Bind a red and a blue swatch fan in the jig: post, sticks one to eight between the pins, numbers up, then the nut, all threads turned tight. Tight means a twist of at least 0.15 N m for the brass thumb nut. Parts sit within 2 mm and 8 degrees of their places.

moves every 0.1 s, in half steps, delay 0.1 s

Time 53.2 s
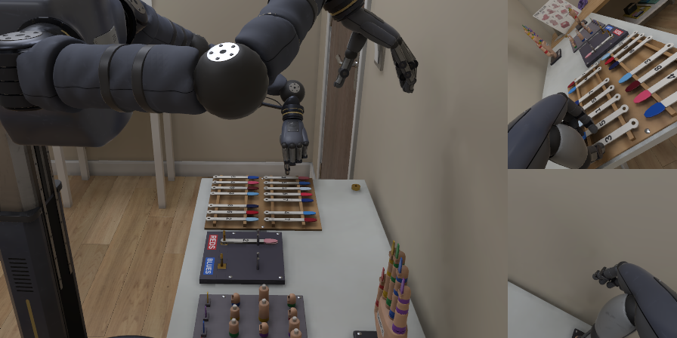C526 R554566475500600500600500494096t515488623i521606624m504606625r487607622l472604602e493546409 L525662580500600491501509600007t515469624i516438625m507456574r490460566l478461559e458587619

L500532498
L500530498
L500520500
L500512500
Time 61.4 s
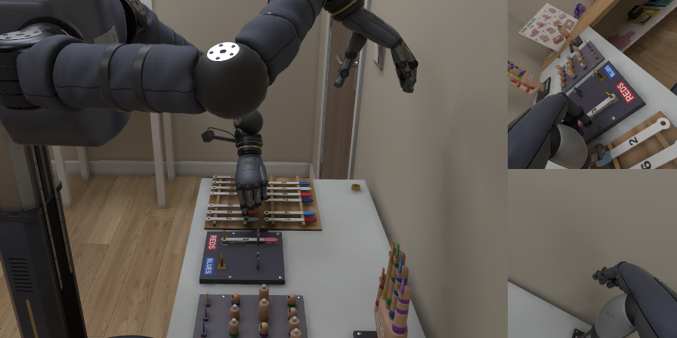C526 R554566475500600500600500494096t515488623i521606624m504606625r487607622l472604602e493546409 L496661521505599491501509600008t515470624i515437626m507456574r490460566l479460559e457594615

L488502594500502504500
L488502594
L488500594
L486500594500500502500
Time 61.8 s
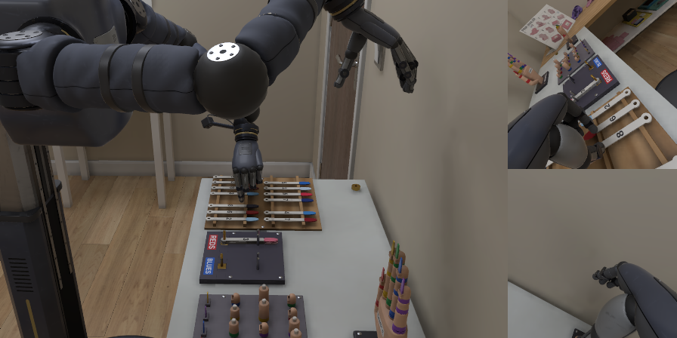C526 R554566475500600500600500494096t515488623i521606624m504606625r487607622l472604602e493546409 L493661542503600491501509600006t515469624i515438626m507456574r490460566l479460559e448583625

L488502592500500504500
L487502586
L490502576500502502500
L492504557
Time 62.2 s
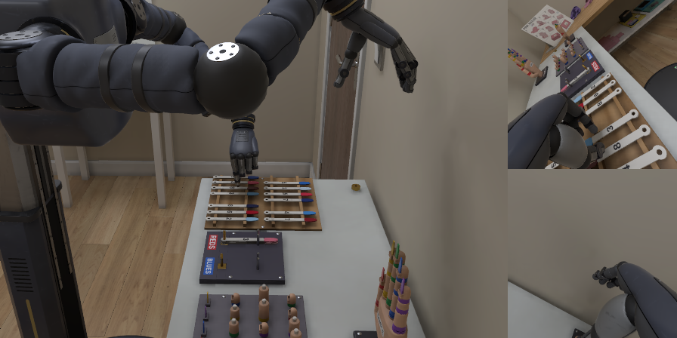C526 R554566475500600500600500494096t515488623i521606624m504606625r487607622l472604602e493546409 L490661562501600491501509600006t515469624i515438626m507456574r490460566l479460559e440573631

L494506539
L498504520
L499502506
hold
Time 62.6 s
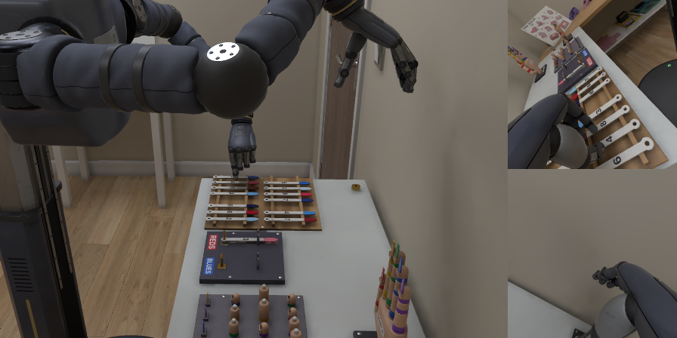C526 R554566475500600500600500494096t515488623i521606624m504606625r487607622l472604602e493546409 L489662572501600491501509600006t515469624i515438626m507456574r490460566l479460559e438569632

hold
L500516500
L500532500502500502500
L500530498e510514495
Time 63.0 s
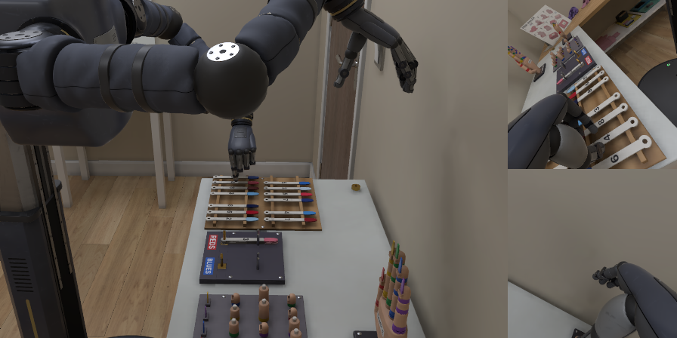C526 R554566475500600500600500494096t515488623i521606624m504606625r487607622l472604602e493546409 L489664572500600491501509600006t515469624i515438626m507456574r490460566l479460559e438570632

L500520498
L500510500
hold
hold
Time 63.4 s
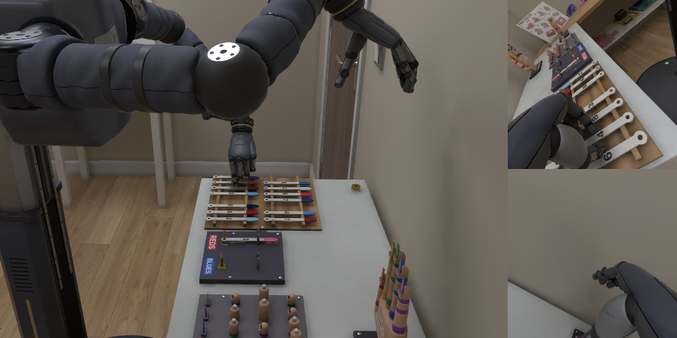C526 R554566475500600500600500494096t515488623i521606624m504606625r487607622l472604602e493546409 L489668572500600492501508600006t515469624i515438626m507456574r490460566l479460559e440573631

Lt500496500i501506500
hold
Lt500495500i501507500
Lt500499500i500503499
L500498500t500498499i500504498m500500499r500500499l500500499
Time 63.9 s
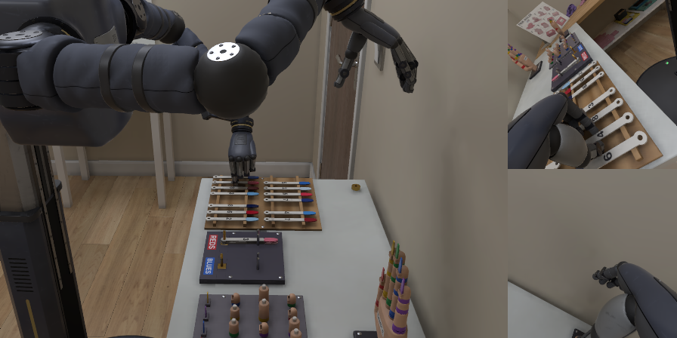C526 R554566475500600500600500494096t515488623i521606624m504606625r487607622l472604602e493546409 L489668572500600492501508600002t515466625i516442626m507456574r490460566l479460559e440573631

L500492500r500500498
L500480500m500500498l500500498
L500454496
L502436484
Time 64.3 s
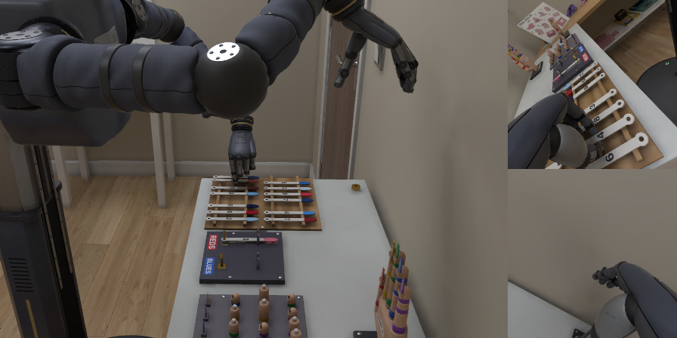C526 R554566475500600500600500494096t515488623i521606624m504606625r487607622l472604602e493546409 L489666572500600492501508600002t515467624i516443625m507456573r490460564l478460558e439572631

L507448449500500498500
L511472416
L515490400
L517498396
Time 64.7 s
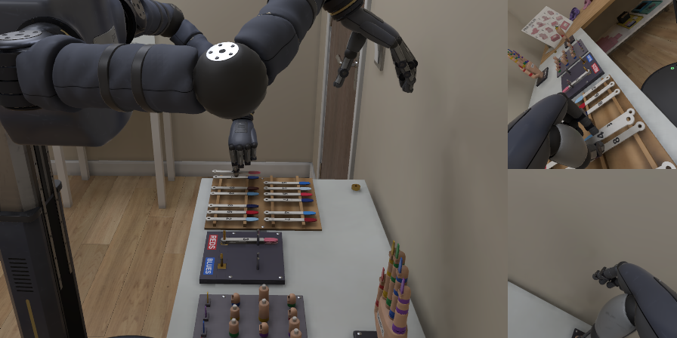C526 R554566475500600500600500494096t515488623i521606624m504606625r487607622l472604602e493546409 L490656562501600492501508600002t515467624i516443625m507456572r490460564l478460557e440570631

L515500394500500498500
L513500396
L513498396
L515498396500500498500e555552450
